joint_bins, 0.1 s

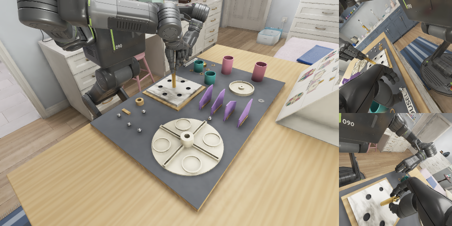R joints 127 28 -118 94 -25 61 105, 419 -1 1006, 0 0 -100, -45 89 0, 11, tips 16 32 124, 24 61 127, 6 55 125, -10 43 56, -22 42 51. L joints 77 70 -63 131 109 -70 -31, 315 205 935, 0 0 -100, 0 100 0, 30, tips 15 -24 124, 24 -70 125, 6 -69 125, -10 -40 66, -21 -39 60. Torso joints 231. Base. Camera 841 -497 1341, -51 55 -66, 76 65 -5

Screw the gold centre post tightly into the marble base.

121 116 136 111 123 159 96 40 128 127 128 128 129 128 128 129 128 128 128 128 128 128 128 128 128 128 128 128 128 128 79 128 128 128 128 128 128 128 128 128 128 128 128 128 128 128 128 128 128 128
